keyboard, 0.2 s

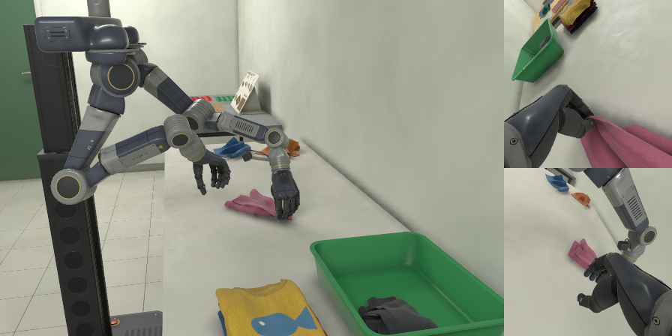R -132 444 1196, 5 100 7, 56 -9 83, 36, tips 15 21 124, 21 72 125, 4 72 125, -12 73 122, -27 75 109. L 78 555 1232, -2 99 11, -19 -11 98, 0, tips 14 -36 124, 17 -50 125, 4 -48 126, -12 -47 122, -28 -49 109. Base. Camera 1377, 0 31 95, 100 1 0

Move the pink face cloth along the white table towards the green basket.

L> s2 thumb -2 21 9 index 1 -17 6 middle -1 -18 5 ring -1 -11 1 little -2 -13 2
